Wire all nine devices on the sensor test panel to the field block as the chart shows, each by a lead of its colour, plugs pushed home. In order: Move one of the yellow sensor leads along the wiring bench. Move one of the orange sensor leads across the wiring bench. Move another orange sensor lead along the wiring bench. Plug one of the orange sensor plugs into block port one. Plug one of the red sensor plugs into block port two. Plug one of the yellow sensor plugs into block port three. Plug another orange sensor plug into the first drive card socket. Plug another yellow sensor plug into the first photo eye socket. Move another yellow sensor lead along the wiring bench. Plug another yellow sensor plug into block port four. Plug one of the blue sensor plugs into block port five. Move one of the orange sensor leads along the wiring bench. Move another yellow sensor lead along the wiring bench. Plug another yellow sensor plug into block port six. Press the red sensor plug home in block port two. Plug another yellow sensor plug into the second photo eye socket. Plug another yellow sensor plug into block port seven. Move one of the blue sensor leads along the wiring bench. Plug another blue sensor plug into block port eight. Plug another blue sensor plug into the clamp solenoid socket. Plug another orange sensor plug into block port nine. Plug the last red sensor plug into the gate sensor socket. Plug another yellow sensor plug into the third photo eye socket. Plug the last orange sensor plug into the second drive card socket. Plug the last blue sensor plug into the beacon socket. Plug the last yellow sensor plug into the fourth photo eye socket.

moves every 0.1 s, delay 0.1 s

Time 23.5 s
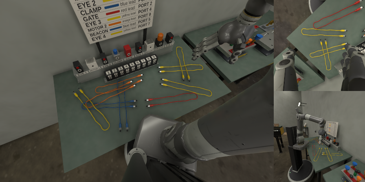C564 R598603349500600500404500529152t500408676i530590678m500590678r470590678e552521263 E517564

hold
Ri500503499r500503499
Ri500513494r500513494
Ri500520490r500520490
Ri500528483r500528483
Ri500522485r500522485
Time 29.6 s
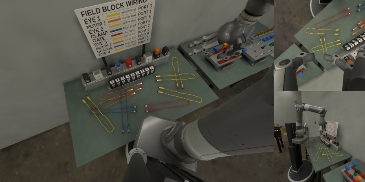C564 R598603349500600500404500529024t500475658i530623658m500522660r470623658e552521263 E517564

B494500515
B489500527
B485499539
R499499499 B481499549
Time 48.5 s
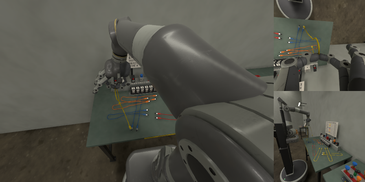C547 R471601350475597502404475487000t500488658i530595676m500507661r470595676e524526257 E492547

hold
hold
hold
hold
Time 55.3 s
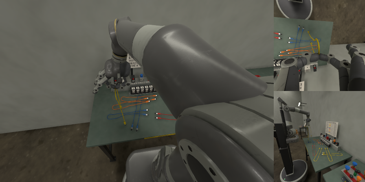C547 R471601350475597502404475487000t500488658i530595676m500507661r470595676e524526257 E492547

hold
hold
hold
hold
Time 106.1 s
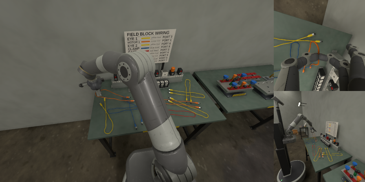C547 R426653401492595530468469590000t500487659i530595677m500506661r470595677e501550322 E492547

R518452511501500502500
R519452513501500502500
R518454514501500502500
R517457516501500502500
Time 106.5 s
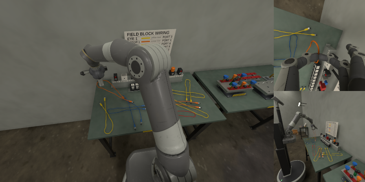C547 R434632407489594532469466589000t500487659i530595677m500506661r470595677e510543317 E492547

R516461520502500502500
R516465524502500502500
R515467527502500503500
R515469529502501503500
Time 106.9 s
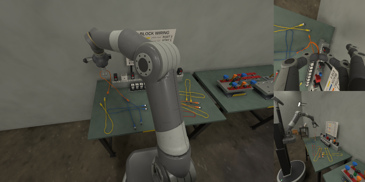C547 R441615417485593535470462588000t500487659i530595677m500506661r470595677e514542317 E492547

R515470529503501503500
R514472528503500503500m500476482
R512475524502500502500
R510480520502500502500
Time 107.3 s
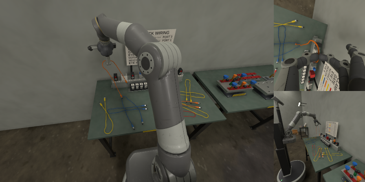C547 R447603429482591538472458587000t500487659i530595677m500506661r470595677e516545321 E492547

R507487514
R505491509501500501500
R502495504
R500498501501500500500
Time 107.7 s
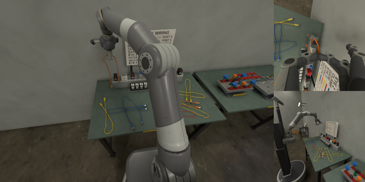C547 R449598433480590539473457586000t500487659i530595677m500506661r470595677e516546323 E492547

hold
hold
hold
hold
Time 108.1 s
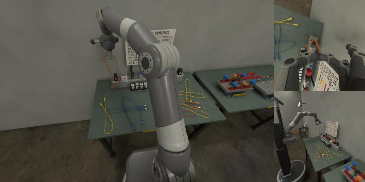C547 R449598434480590540473456586000t500487659i530595677m500506661r470595677e516546323 E492547

hold
hold
hold
hold
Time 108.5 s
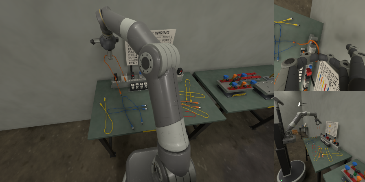C547 R449598434480590540473456586000t500487659i530595677m500506661r470595677e516546323 E492547

hold
hold
hold
hold
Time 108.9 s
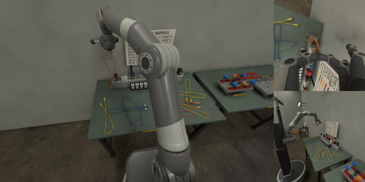C547 R449598433480590540473456586000t500487659i530595677m500506661r470595677e516546323 E492547

hold
hold
hold
hold
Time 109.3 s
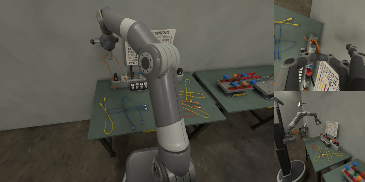C547 R449598434480590540473456586000t500487659i530595677m500506661r470595677e516546323 E492547

hold
hold
hold
hold
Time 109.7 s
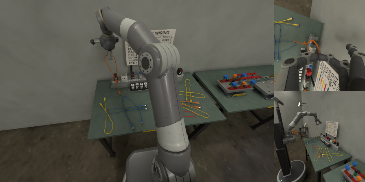C547 R449598433480590540473456586000t500487659i530595677m500506661r470595677e516546323 E492547

hold
hold
hold
hold
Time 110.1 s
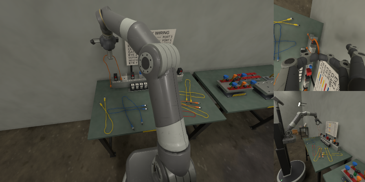C547 R449598433480590540473456586000t500487659i530595677m500506661r470595677e516546323 E492547

hold
hold
hold
hold
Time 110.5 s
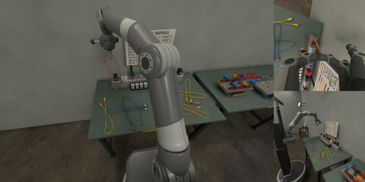C547 R449598434480590540473456586000t500487659i530595677m500506661r470595677e516546323 E492547

hold
hold
hold
hold
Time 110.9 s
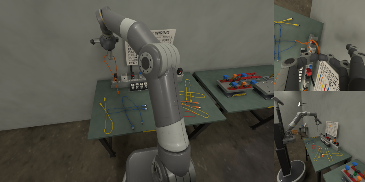C547 R449598433480590540473456586000t500487659i530595677m500506661r470595677e516546323 E492547

hold
hold
hold
hold
